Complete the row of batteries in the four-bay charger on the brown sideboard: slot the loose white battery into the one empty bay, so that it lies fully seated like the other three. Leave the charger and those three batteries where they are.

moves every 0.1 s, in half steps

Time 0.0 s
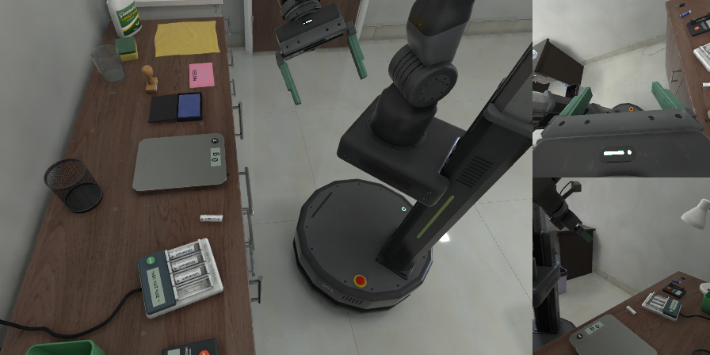C553 R530589367537561430408534481110e589506416

R501500502500500500460
R494504497498506501460
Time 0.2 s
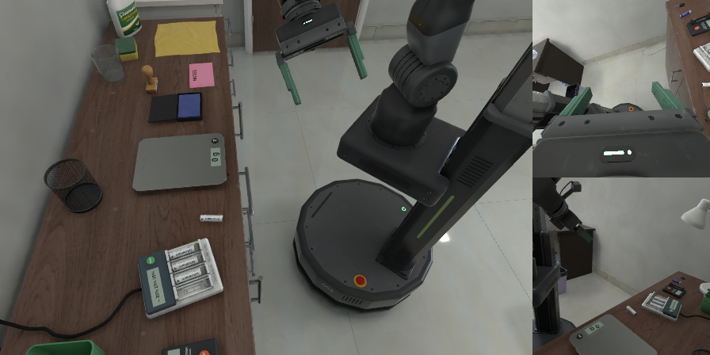C553 R530589367537561430408534481110e589506416

R482512489498518504460
R473520485496528505500
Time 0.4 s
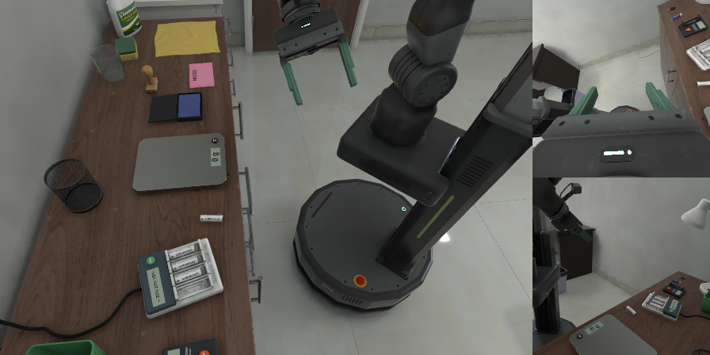C553 R527591365530560426406533488077e589506416

R467526482497534506472
R460528479497538506500
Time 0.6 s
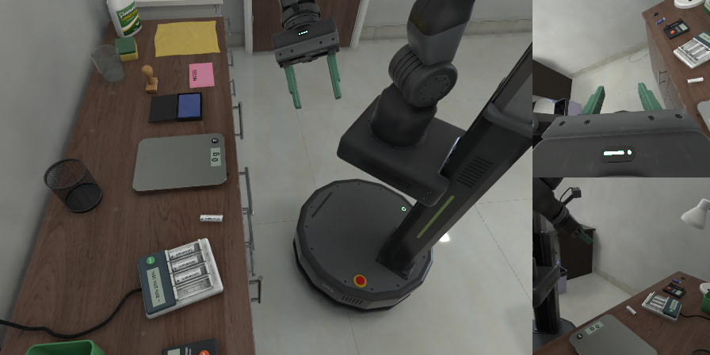C553 R524594363519560422405531500060e590506416

R460528479497538506500
R459530480496538505500
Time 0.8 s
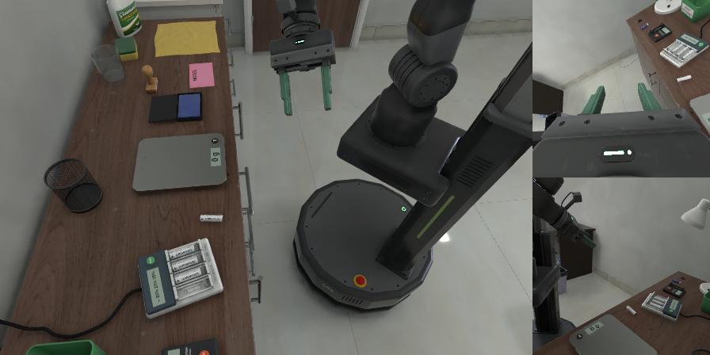C553 R519597360507559419405529513060e590506416

R456532479498538504500
R456534479499540503500
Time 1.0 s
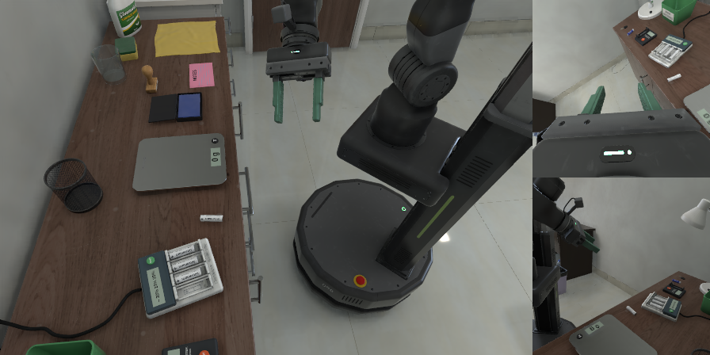C553 R514601358495558419408528526060e589506416

R456536479499540503500
R454536480500538504500
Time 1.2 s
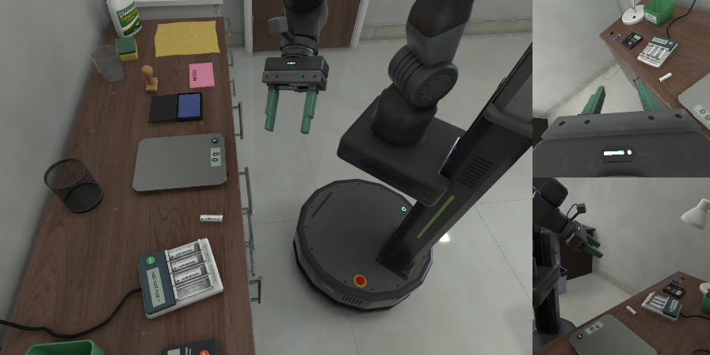C553 R510605355483558420412528539060e587506415

R451536480502538503500
R453538479503540501500
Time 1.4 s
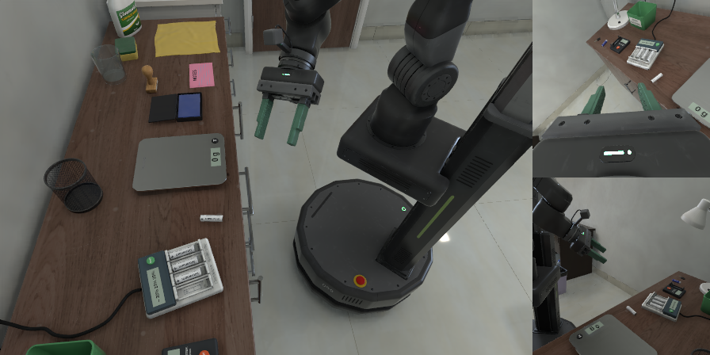C553 R504609353471558424418526551060e585506414

R454540480503540501500
R452540481504538502500
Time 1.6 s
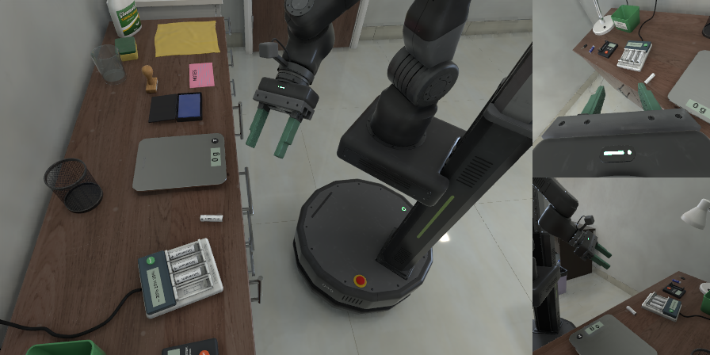C553 R499613350461559430426526563060e582506412

R452540481506538503500
R454540480508538502500
